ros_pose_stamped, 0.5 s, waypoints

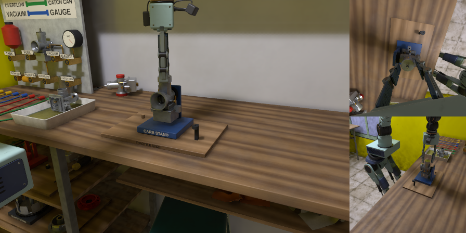R 508 -169 184, 1 1 -100, -92 -40 -1, 51. Camera -167 -513 328, 85 40 -34, 42 -91 -2
pose: {position: {x: 0.5082, y: -0.1691, z: 0.1845}, orientation: {x: -0.836, y: 0.548, z: -0.001, w: 0.005}}
gripper: {position: 0.0510}

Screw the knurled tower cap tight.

pose: {position: {x: 0.5085, y: -0.1689, z: 0.1839}, orientation: {x: -0.982, y: 0.187, z: -0.001, w: 0.001}}
